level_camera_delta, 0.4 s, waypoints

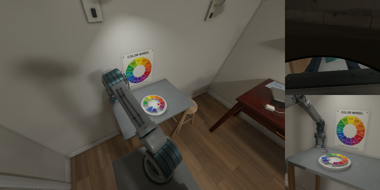R -254 719 645, 0 100 0, 79 0 62, 60. Base. Camera 750, 0 72 69, 100 0 0

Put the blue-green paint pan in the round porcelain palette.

R500505500500500500500 B500500500
